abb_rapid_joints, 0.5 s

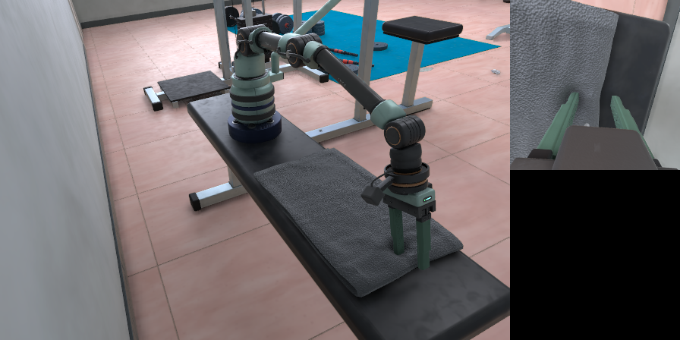R joints 4 79 28 57 -89, 655 -48 486, 27 -2 -96, 96 -8 27, 46. Camera 911 -482 989, -74 38 -56, 50 86 -8
MoveAbsJ [4.2,79.0,28.2,57.1,-89.4], vmax, fine, tool0;
g_MoveTo 46.1;

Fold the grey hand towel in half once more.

MoveAbsJ [4.2,79.7,26.9,67.9,-89.4], vmax, fine, tool0;
g_MoveTo 38.6;
